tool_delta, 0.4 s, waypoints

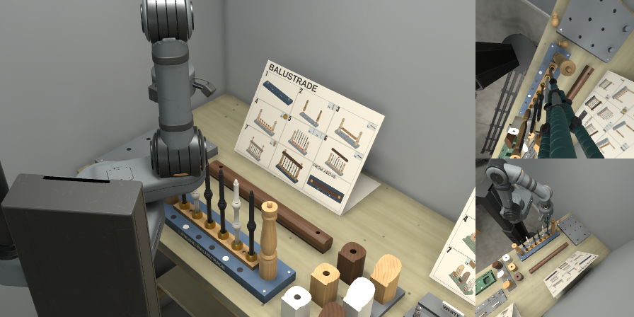R -158 947 1265, 0 100 -1, -40 1 92, 10. Base. Camera 2083, -1 63 78, 100 1 0

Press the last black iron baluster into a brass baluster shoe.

R501500512496499500490 B500500500
